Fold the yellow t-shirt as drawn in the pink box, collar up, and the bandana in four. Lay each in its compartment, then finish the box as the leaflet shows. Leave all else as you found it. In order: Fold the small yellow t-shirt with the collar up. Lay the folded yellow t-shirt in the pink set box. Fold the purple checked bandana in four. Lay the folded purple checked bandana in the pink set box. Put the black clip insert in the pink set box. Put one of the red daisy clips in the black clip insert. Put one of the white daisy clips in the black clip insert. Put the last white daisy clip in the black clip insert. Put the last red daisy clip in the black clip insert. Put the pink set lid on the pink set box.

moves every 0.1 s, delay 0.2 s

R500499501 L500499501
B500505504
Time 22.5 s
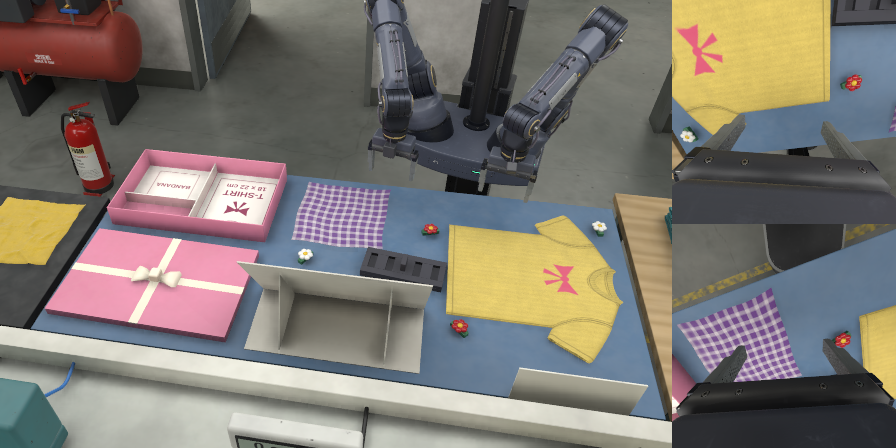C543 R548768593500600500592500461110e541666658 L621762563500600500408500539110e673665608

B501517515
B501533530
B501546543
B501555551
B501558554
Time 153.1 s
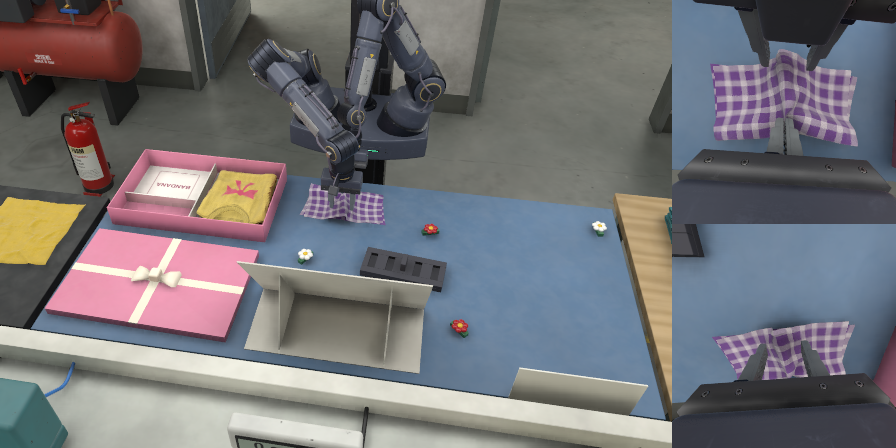C543 R513789582501599511402500517048e463697626 L516793603493592461402500517002e537671659

L501500501499500500500
hold
hold
hold
hold
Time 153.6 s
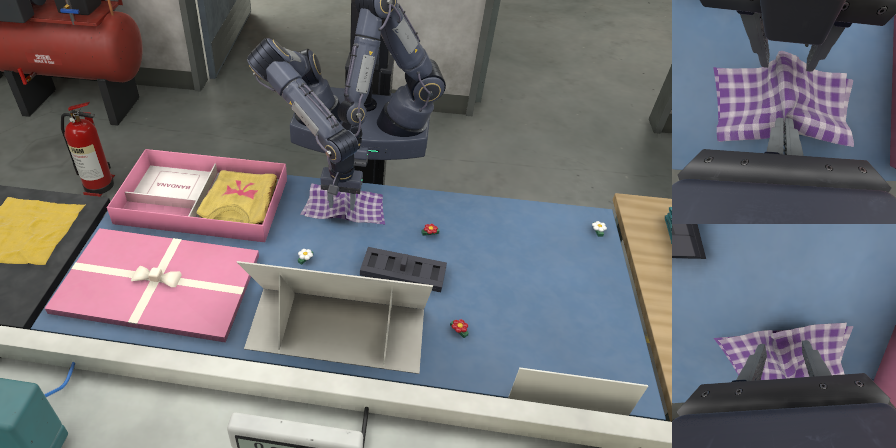C543 R513789582502599510402500517051e463696627 L516792603493591459402500517002e536670663

L500497500
R501499501500500500506 L500495500
R501497501 L501492500
R501496501500500500505 L501491501
R501496502 L500489501
R501497502500500501506 L500489501501500500500
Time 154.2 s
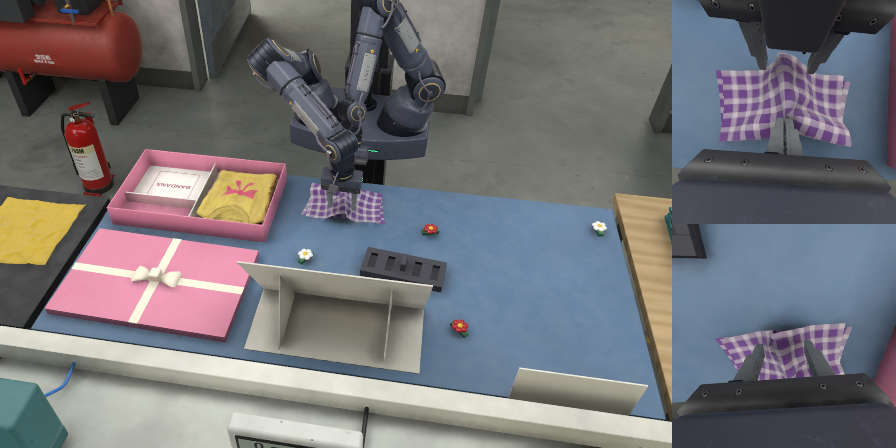C543 R513789582502599510402500517062e463696627 L516790603493591459402500517002e538669663

R501496502 L500488500
R500496501500500500505 L501488500
R500496501 L500489500
R500497502 L500490500
R501497501 L500491500
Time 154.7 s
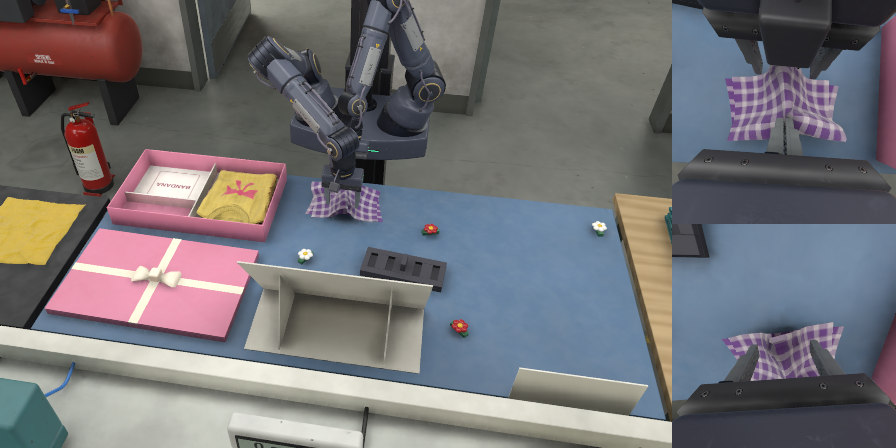C543 R513787582501599510402499517073e464695627 L516784603493592460402500517002e544666664

R501497501 L501493500
hold
R500499501500499500503 L500499501
hold
hold
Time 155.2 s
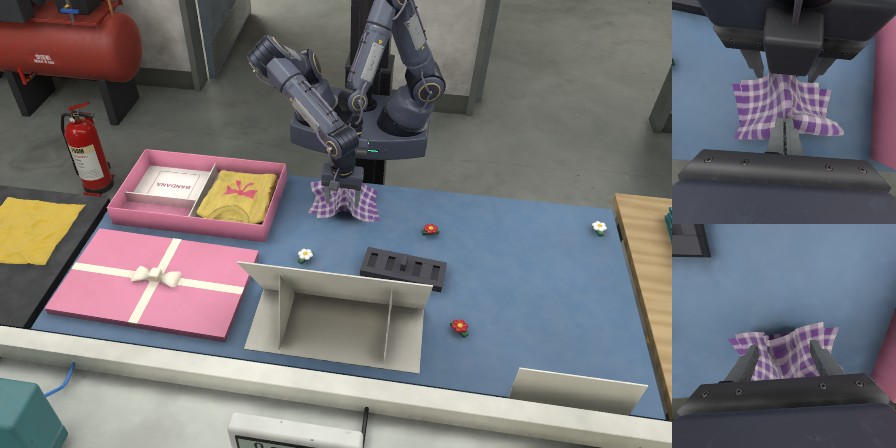C543 R513786582501599510402500517073e463695628 L516781602493591460402500517002e547665665

hold
R501499501499501500503
hold
R500499501500500500500
R500500501
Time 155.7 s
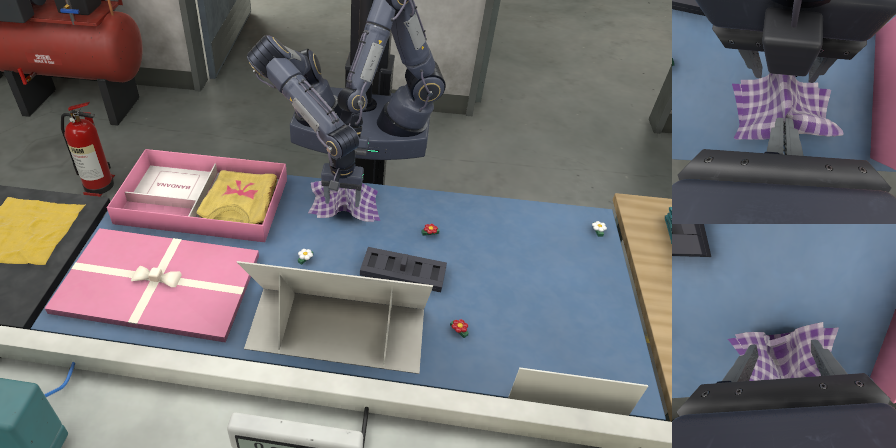C543 R513786583502600510402500517076e463695628 L516781602493591460402500517002e547665665

hold
hold
L501499501501499500500
R500500501501500500500 L501499500503499500500
R500501501502500500500 L500499499506500500500
